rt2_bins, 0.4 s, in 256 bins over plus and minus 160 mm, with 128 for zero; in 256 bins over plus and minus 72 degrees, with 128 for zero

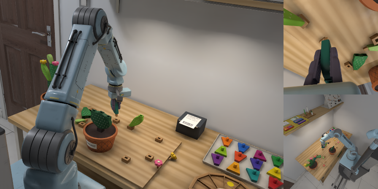R 550 147 879, -2 -4 -100, -89 46 0, 17. Camera -291 -461 1439, 79 44 -42, 52 -85 10

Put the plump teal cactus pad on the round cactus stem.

0 100 110 160 129 127 69 255
